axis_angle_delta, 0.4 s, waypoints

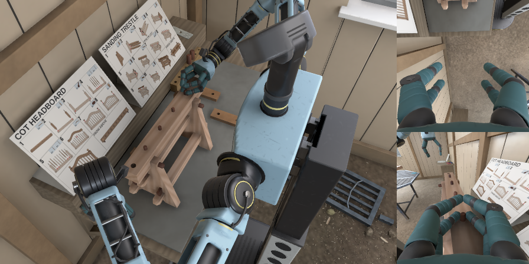R 390 -177 335, 28 94 -20, 96 -29 0, 0, tips 19 -6 130, 19 7 130, -19 12 131, -19 -12 131. L 334 359 395, 10 -1 -99, -99 3 -10, 72, tips 19 44 131, 19 -44 131, -19 -44 131, -19 44 131. Base. Camera -14 578 1201, 26 -55 -80, -91 -42 0

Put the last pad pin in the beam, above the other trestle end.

right position: 0.0 0.1 -0.4; thumb: 0.0 0.2 0.0; index: 0.0 -0.3 -0.1; middle: 0.0 -0.7 -0.2; ring: 0.0 0.7 -0.2
left position: 0.0 0.0 0.0; gripper: 7.3; thumb: 0.0 0.0 0.0; index: 0.0 0.0 0.0; middle: 0.0 0.0 0.0; ring: 0.0 0.1 0.0
